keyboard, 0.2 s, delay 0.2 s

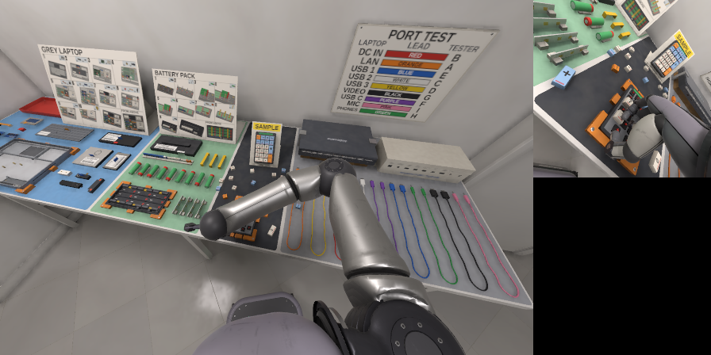R -116 581 242, -4 99 -13, 23 13 96, 14, tips 15 21 90, 14 57 91, 5 37 62, -8 33 55. Base. Head -8 52. Camera 607, 0 79 61, 100 0 0

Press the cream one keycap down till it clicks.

> a4 r4 w13 i2 q3 index 1 -3 -3
